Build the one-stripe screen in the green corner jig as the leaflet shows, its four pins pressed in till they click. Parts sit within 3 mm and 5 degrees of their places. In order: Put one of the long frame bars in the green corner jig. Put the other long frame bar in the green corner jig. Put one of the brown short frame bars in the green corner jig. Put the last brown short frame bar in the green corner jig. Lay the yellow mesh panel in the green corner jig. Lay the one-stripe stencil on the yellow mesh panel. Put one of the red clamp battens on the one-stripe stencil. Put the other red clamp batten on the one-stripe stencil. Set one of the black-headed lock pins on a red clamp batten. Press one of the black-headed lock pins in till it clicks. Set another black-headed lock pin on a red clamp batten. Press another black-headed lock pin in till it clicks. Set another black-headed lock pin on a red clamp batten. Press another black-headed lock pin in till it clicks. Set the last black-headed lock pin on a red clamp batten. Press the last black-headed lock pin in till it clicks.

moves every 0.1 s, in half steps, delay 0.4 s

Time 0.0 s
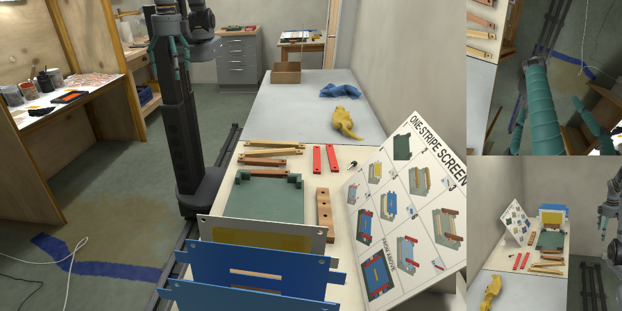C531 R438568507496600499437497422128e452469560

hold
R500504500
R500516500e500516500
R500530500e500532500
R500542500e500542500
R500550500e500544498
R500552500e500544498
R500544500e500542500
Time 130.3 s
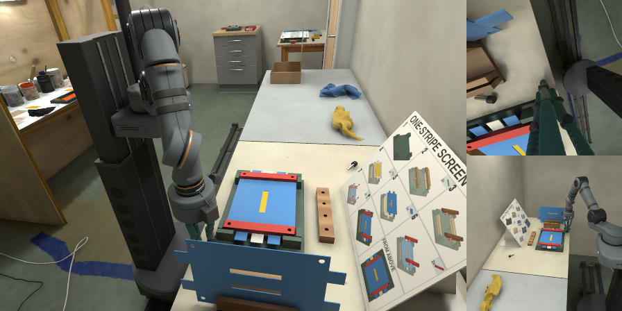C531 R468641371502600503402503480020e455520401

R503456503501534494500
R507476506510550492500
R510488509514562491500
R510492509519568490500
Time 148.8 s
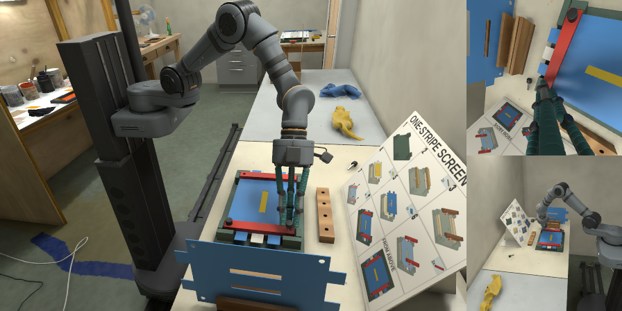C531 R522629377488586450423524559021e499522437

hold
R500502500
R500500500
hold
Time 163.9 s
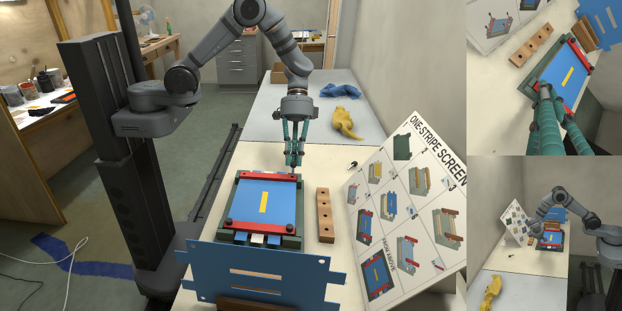C531 R535623433487581443482442421020e507517474

R500510500
R500510500
R500510500
R500510500
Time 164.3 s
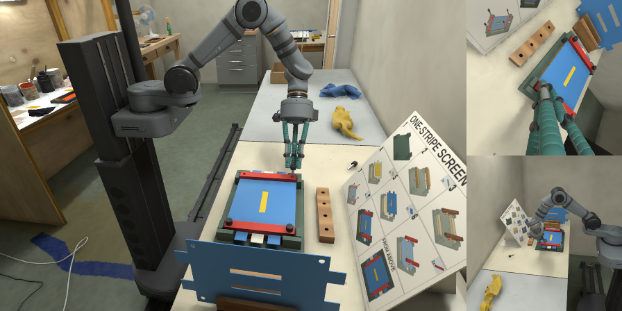C531 R535626433487581444482442421020e508519474

R500510500504500499500
R498510498515500495500
R498510498528500494500
R498508500534500493500
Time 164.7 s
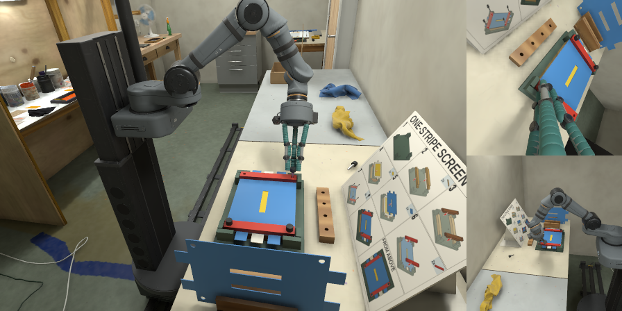C531 R534628433487581443482442421020e509520474

R498508500532500493500
R498512500528500494500
R500514500521500497500
hold
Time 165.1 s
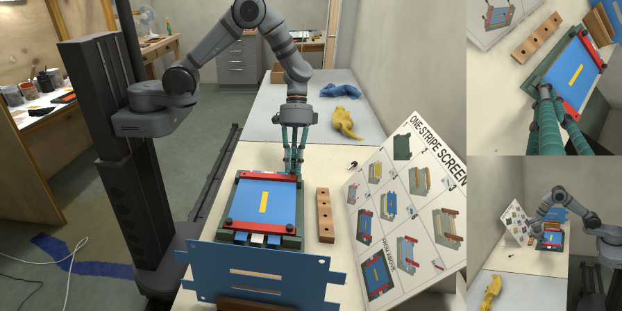C531 R534629432491591460480459411021e505516467

hold
hold
hold
hold
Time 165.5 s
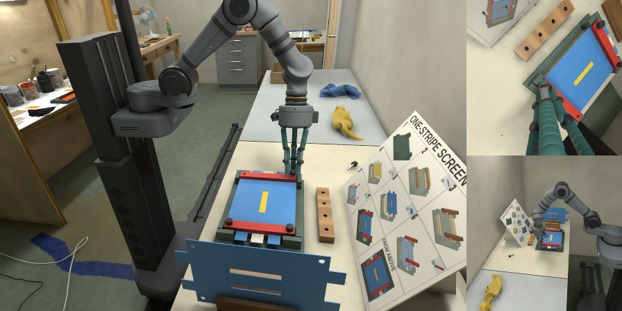C531 R535629432494595470479469407020e502514460

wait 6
R502502500500500500500
hold
hold
hold
R500500500
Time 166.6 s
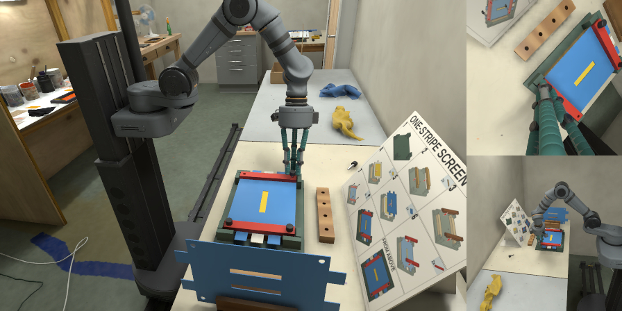C531 R535629432494595470479469407020e502514460

hold
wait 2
R500500500500500500510
hold
hold
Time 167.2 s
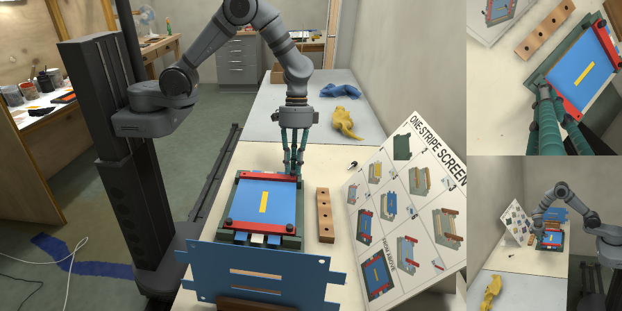C531 R535629432494595470479469407020e502514460

hold
hold
R497496495
R496492489502500500500
R494482482
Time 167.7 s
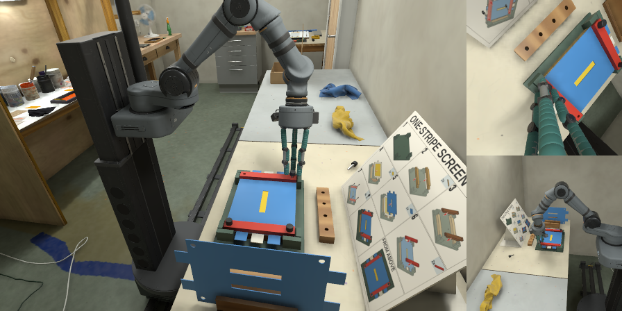C531 R535629432494595470479469407031e502514461

R495474478
R496476483
R496484489
R498492491
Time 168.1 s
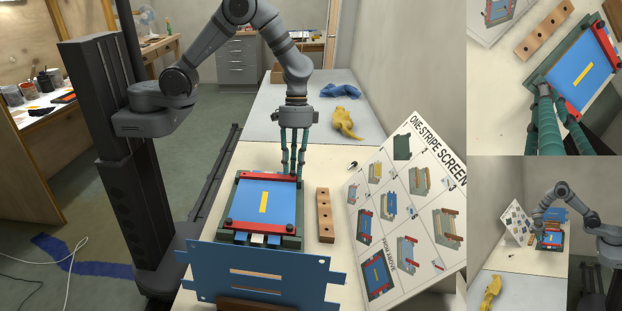C531 R534628431493595471479470407031e500513459

hold
hold
R502500500500500500482
hold
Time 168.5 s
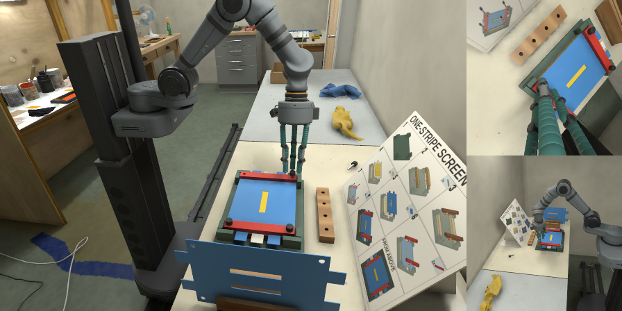C531 R533624427494595471479470407031e497511458

hold
hold
hold
hold
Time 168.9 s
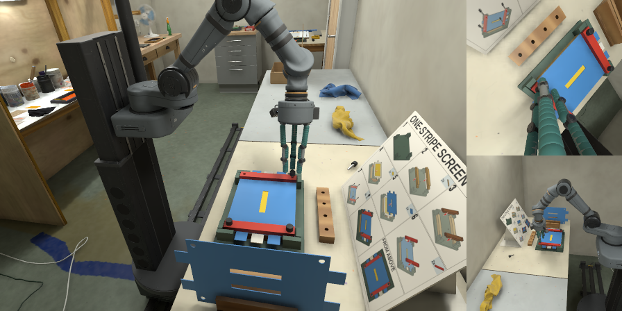C531 R533624427494595471479470407028e497511457

R500502500500500500487
R500510500
R500518500
R500522500
R500522502
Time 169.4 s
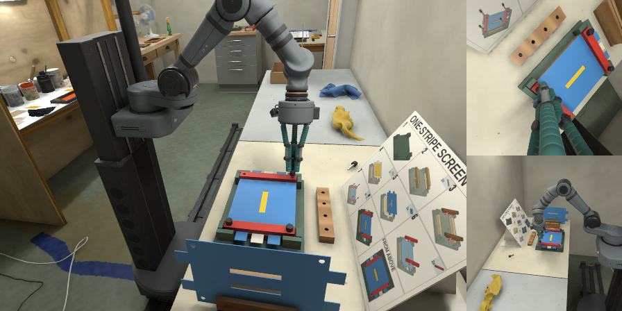C531 R533624427494595471479470407013e498511457

R498528500
R500530498
hold
hold
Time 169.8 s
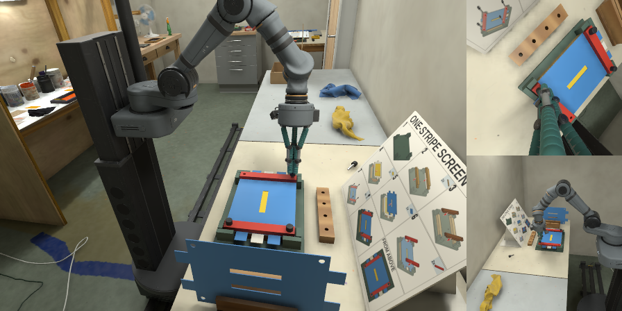C531 R533626427494595471479470407002e499513457

R500512498
R502500500502502498531
R511484505506506491500
R524468510509510486529
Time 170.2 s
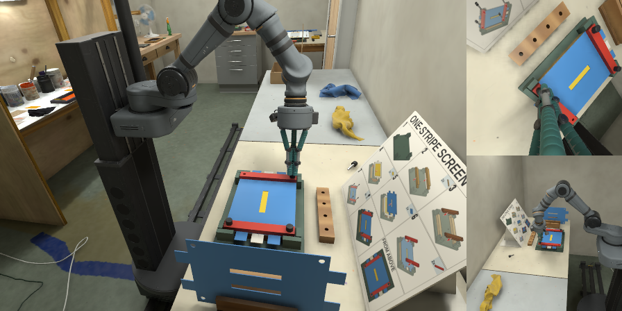C531 R533628427495596471479470407002e500513457

R539472517518518484500
R556488525529524482500
R571506531535526479500
R580512535540528478500
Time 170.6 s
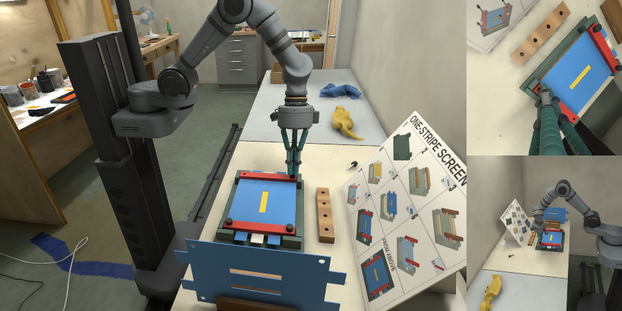C531 R535626428497597474475474407010e497511456

R582512537545526475500
R584512538545524473500
R584512536545524473500
R584512538545524473500
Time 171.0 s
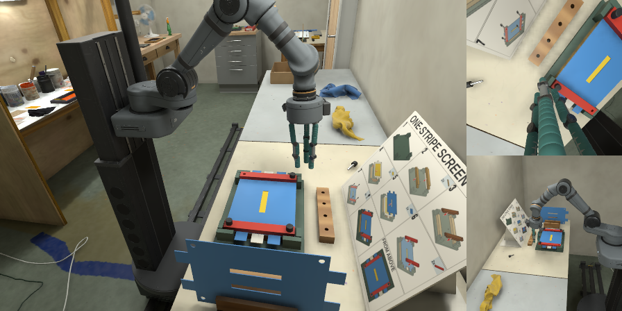C531 R548624434508600495456499410031e498514450

R584510538544522471500
R585510534542520470500
R577514532535518473500
R569520530528514476500
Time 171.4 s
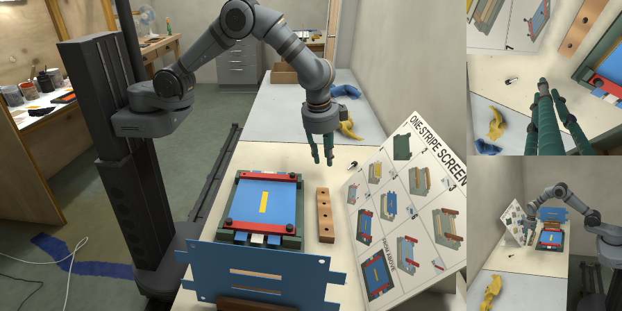C531 R566626442526594523443535425031e502524441

R555526527520508482500
R542530522513504489500
R527526516506502493500
R512520511501500496500
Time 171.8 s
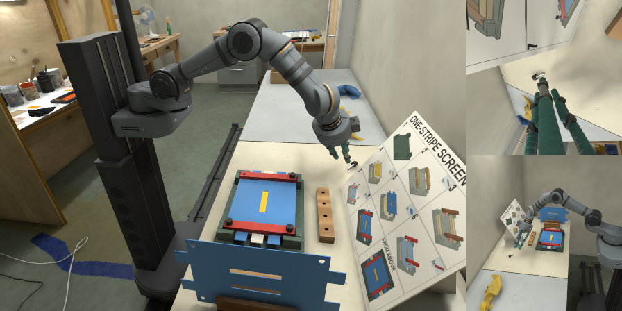C531 R583629449547578542443563447031e506536436

R503510505
R502502502
hold
hold
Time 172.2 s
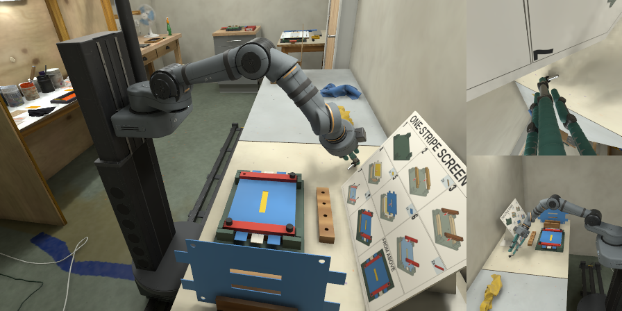C531 R590635453553571546446570454031e509545436

R502502502500506498500
R503506503500510498500
R505508503502514500500
R509512504502516500500
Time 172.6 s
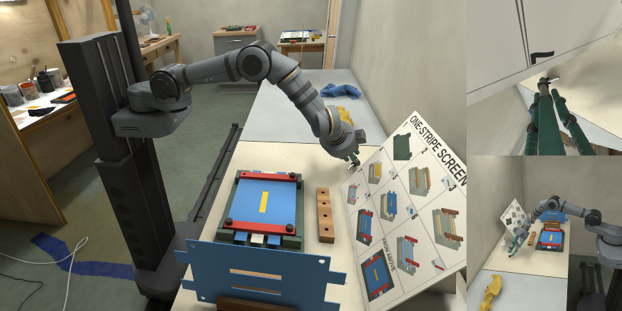C531 R591636453553571546447571453031e509545436

R510518509500512500500
R512518509
R511512507
R507506504
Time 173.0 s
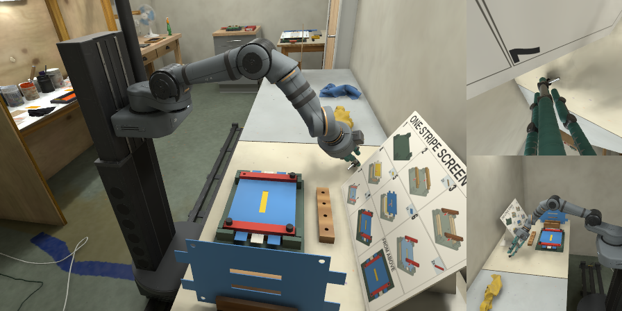C531 R592637454558570541443571460031e510544438

R503504503
R502502502500500500482
R502502500
R502502500
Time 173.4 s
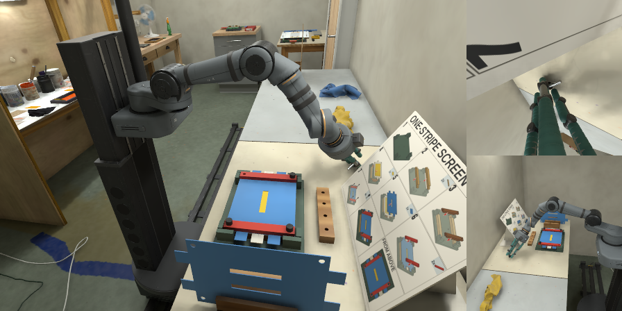C531 R594640455559570540442571461031e511546439

hold
hold
hold
hold
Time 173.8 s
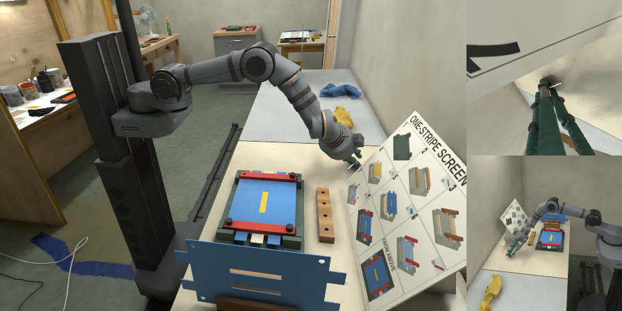C531 R594641456559570540442571461021e511547440

hold
hold
hold
hold
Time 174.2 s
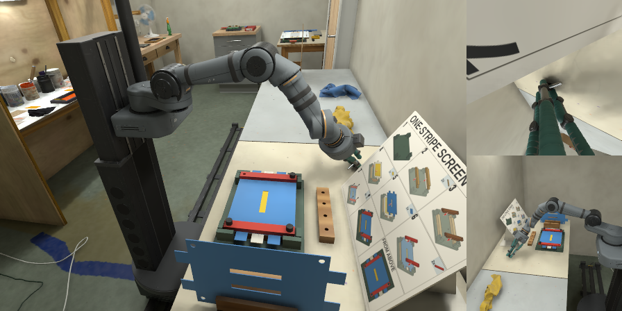C531 R594641456559570540442571461020e511547440

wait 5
R493496503500496500500
R483492504500492500500
R461490508500478500500
R442490513500464500500
R426494518500452500500
R417498522500442502500
R412502519502438502500
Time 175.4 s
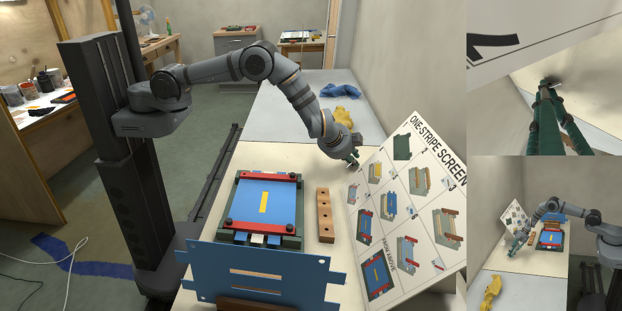C531 R590639457556570544445571456020e510545438

R410504518502438502500
R412504519500440502500
R416504518500444502500
R433506514502456502500
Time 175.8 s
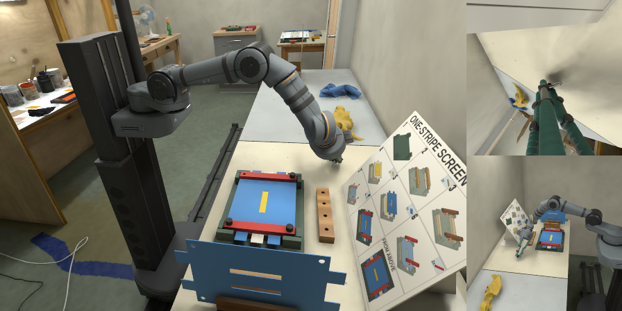C531 R574638461534571562467571438020e507547433

R453510510502470502500
R472512506500484500500
R487508505500494500500
R494504501
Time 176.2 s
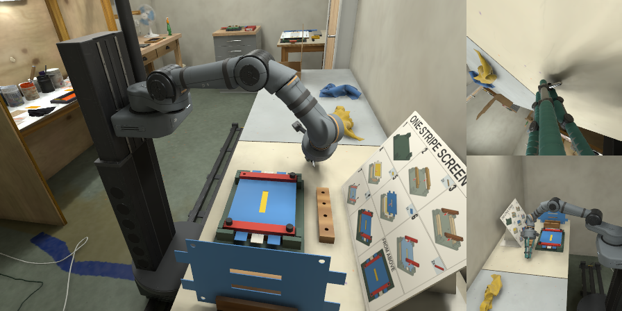C531 R557639465508571570493571430020e508551431

R498502500
hold
hold
hold
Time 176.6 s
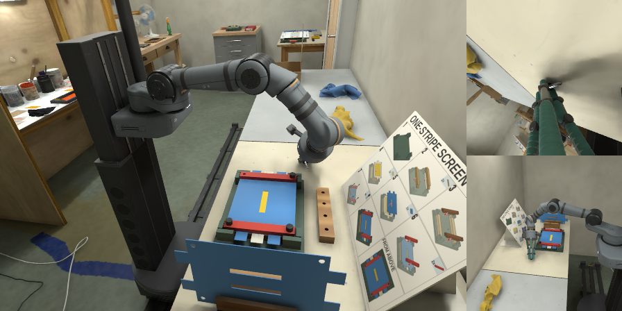C531 R553641466503570571498571430020e508552432

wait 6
R500502500500500500512
hold
hold
R500502500
R500500500
R500490500
R500476500498500500500
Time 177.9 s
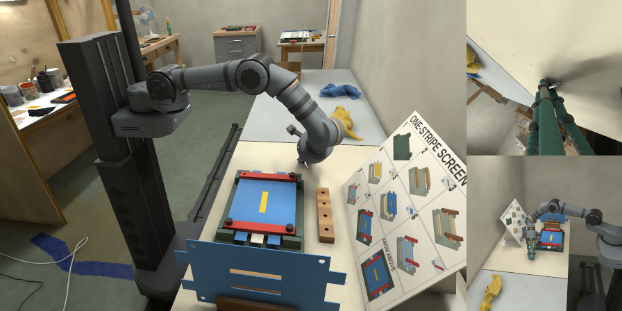C531 R553641466503570571498571430027e508552432

R500458500492494498500
R500446502486488499496
R498452508473478500500
R496468509459468499500
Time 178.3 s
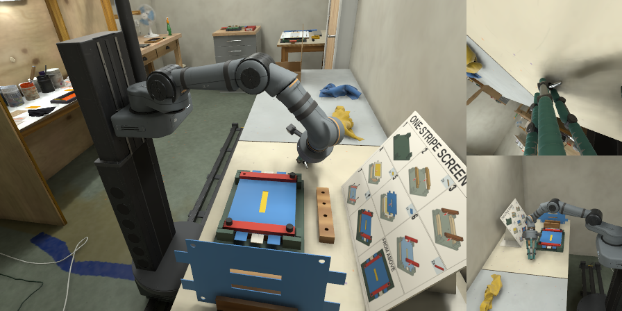C531 R553639466503570571498571430033e508550432

R496482509449460501500
R498490510442454503500
R500492510438454502500
R500492508436454502500e512476611
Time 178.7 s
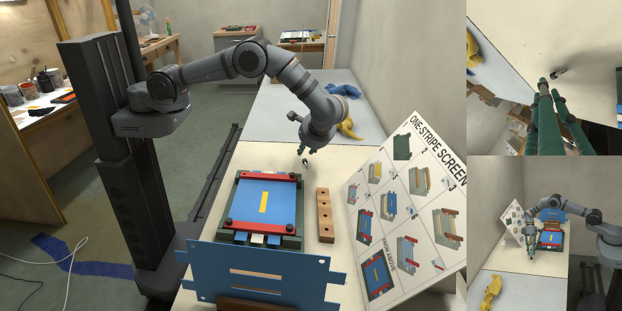C531 R552629467494583555511556418029e508537441

R500490508436452500500
R502490509437452498500
R504490509439450498500
R504488509439448498500
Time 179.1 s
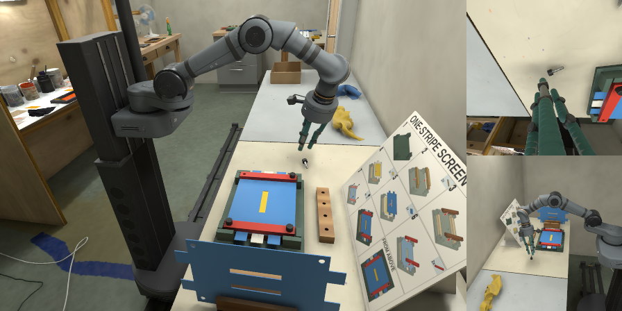C531 R551627468483597517536522409029e511529463

R504490509441448499500
R506494510447448498500
R507508506456456502500
R504526501466470505500
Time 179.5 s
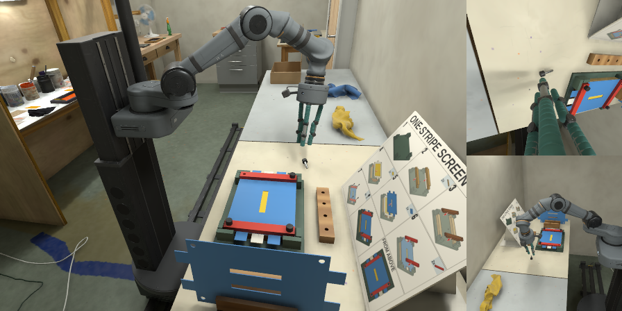C531 R551625470487594467567484427029e510527486

R502544492480484506500
R501552488490494506500
R501544488
R500530492
